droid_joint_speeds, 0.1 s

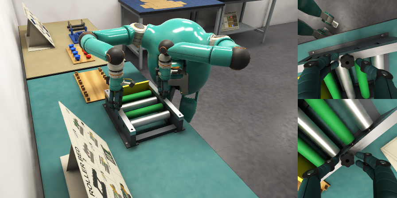R joints 112 56 -69 90 -84 96 -128, 549 -130 112, 1 0 -100, 99 15 1, 40, tips 0 -29 145, 12 28 147, -12 28 147. L joints 123 50 -76 120 -76 87 126, 380 29 110, 0 -1 -100, 87 50 0, 40, tips 0 29 145, 12 -28 147, -12 -28 146. Torso joints 389. Base. Camera 1360 319 765, -78 -29 -56, -36 93 2

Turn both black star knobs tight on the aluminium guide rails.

[-0.05, -0.05, 0.05, -0.10, 0.01, 0.07, -1.80, 0.76, 0.000, 0.000, 0.000, 0.000, 0.000, 0.000, 0.000, 0.000, 0.000, 0.10, 0.03, -0.12, -0.02, 0.07, -0.10, 1.70, 0.74, 0.000, 0.000, 0.000, 0.000, 0.000, 0.000, 0.000, 0.000, 0.000, 0.000, 0.000, 0.000, 0.00]
